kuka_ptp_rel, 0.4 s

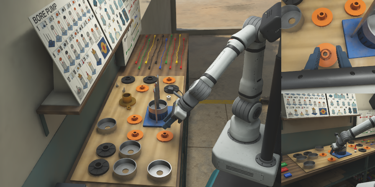R joints -67 -6 128 -48 39 -100, 325 350 79, 61 22 -77, 34 -94 0, 36. Torso joints 280. Base. Camera -178 1279 871, 48 -71 -51, -86 -51 -9

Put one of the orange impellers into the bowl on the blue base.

PTP_REL {A1 0.13, A2 2.25, A3 1.01, A4 -3.17, A5 -2.61, A6 2.99}
